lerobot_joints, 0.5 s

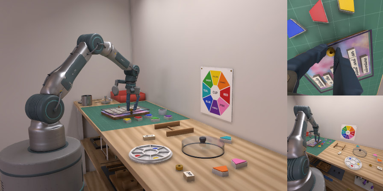R joints -28 41 79 5 62 -32, 577 315 53, -8 5 -100, -83 54 10, 23. Torso joints 56. Base. Camera -107 -1209 414, 45 88 -16, 88 -46 -3
{"j1.pos": -28.1, "j2.pos": 41.5, "j3.pos": 79.4, "j4.pos": 5.5, "j5.pos": 61.9, "j6.pos": -31.5, "grip.pos": 26, "t1.pos": 56.2, "forward.pos": 0.0, "left.pos": 0.0, "turn_left.pos": 0.0}

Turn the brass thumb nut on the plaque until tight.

{"j1.pos": -28.1, "j2.pos": 39.3, "j3.pos": 83.5, "j4.pos": 5.8, "j5.pos": 53.0, "j6.pos": 37.3, "grip.pos": 17, "t1.pos": 56.1, "forward.pos": 0.1, "left.pos": -0.1, "turn_left.pos": 0.0}
